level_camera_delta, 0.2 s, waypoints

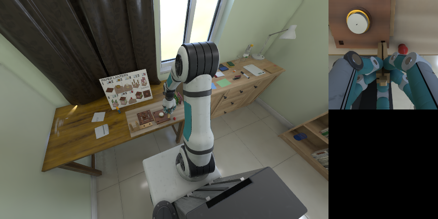R 39 734 533, 1 100 -4, 85 -3 -53, 15, tips 0 -14 145, 13 -5 145, 8 12 145, -11 14 146, -15 -5 145. Base. Head -22 53. Camera 1621, 0 80 60, 100 0 0

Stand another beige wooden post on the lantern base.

R500502500500499500485t499509495i490509493m491489492r511485490l513506492 B501500501
